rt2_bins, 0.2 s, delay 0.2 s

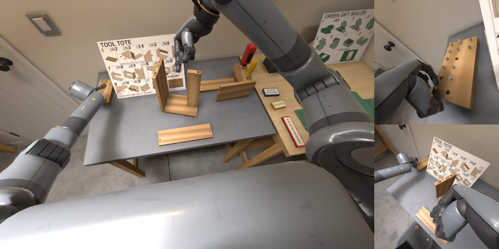R 468 -47 393, -57 27 -77, 81 33 -48, 0, tips 23 43 81, 23 47 124, 6 44 75, -13 40 67. L 692 434 30, 2 4 -100, -79 -62 -4, 7, tips 17 -30 107, 25 -63 109, 6 -44 75, -13 -40 67. Base. Head -9 62. Camera 112 -11 699, 46 -7 -89, -16 -99 0

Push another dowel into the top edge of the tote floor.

0 128 128 128 128 128 128 255 128 128 128 128 128 128 128 128 128 128 128 128 128 129 128 128 128 128 234 128 128 128 128 128 128 128 128 128 128 128 128 128 128 128 128 128
